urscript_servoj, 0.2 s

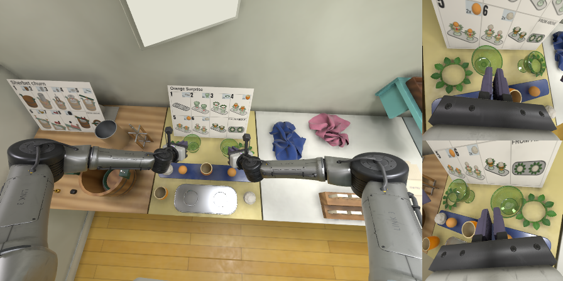R joints 66 31 -118 102 -5 -42 -69, 492 -67 166, 62 42 -66, 39 -90 -20, 8. L joints 63 42 -114 104 -6 -43 -69, 501 161 164, 68 -29 -67, -21 -96 20, 7. Torso joints 618. Base. Head 5 66. Camera 219 5 884, 40 4 -91, 9 -100 0
servoj([1.1551, 0.5405, -2.0634, 1.7802, -0.0953, -0.7402, -1.2118]) # right
rq_move(232) # right
servoj([1.1000, 0.7350, -1.9855, 1.8182, -0.0981, -0.7512, -1.2040]) # left
rq_move(237) # left
set_torso([0.618])
set_base([0.000, 0.000, 0.0000])
set_head([0.0925, 1.1520])

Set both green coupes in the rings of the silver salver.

servoj([1.1660, 0.5398, -2.0505, 1.6806, -0.0693, -0.6618, -1.2051]) # right
rq_move(152) # right
servoj([1.1098, 0.6960, -1.9719, 1.6631, -0.0487, -0.6500, -1.1999]) # left
rq_move(152) # left
set_head([0.0914, 1.1517])
